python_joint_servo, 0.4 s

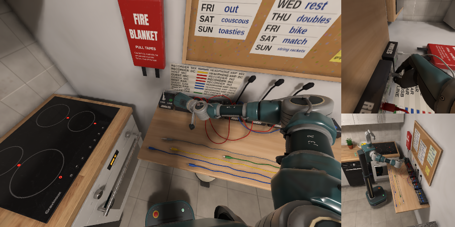R joints 77 48 -112 96 -26 -26 54, 657 -138 986, 80 -20 -57, 33 93 14, 1, tips 13 36 124, 16 58 126, 6 45 62, -10 43 56, -22 42 51. Torso joints 822. Base. Head -7 52. Camera 129 -13 1537, 62 -7 -79, -12 -99 0
arm.servo_j([1.344, 0.844, -1.956, 1.678, -0.454, -0.455, 0.941])
arm.gripper.move(0.001)
arm.move_thumb(0.013, 0.036, 0.124)
arm.move_index(0.016, 0.058, 0.126)
arm.move_middle(0.006, 0.045, 0.062)
arm.move_ring(-0.010, 0.043, 0.056)
arm.move_little(-0.022, 0.042, 0.051)
torso.move(0.822)
base.move(0.000, 0.000, 0.000)
head.move(-0.121, 0.900)

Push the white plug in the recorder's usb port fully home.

arm.gripper.move(0.011)
arm.move_thumb(0.015, 0.029, 0.124)
arm.move_index(0.015, 0.065, 0.125)
arm.move_middle(0.006, 0.045, 0.067)
arm.move_ring(-0.010, 0.041, 0.061)
arm.move_little(-0.022, 0.041, 0.054)
